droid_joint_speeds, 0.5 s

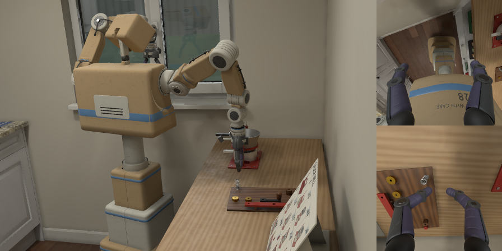R joints 33 128 -98 131 -25 -6 76, 28 -538 96, 2 0 -100, 98 20 2, 28, tips 0 -23 145, 0 22 146. L joints 151 -2 -103 92 -71 60 -83, 280 38 422, 0 0 -100, 0 -100 0, 126, tips 0 75 146, 0 -74 147. Torso joints 560. Base. Camera -1491 -1182 783, 83 48 -29, 48 -87 -7

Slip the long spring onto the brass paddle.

[0.08, -0.05, -0.38, -0.12, 0.24, -0.02, -0.21, 0.78, 0.000, 0.000, 0.000, 0.000, 0.000, 0.000, 0.00, 0.00, 0.00, 0.00, 0.00, 0.00, 0.00, 0.00, 0.000, 0.000, 0.000, 0.000, 0.000, 0.000, 0.000, 0.000, 0.000, 0.000]
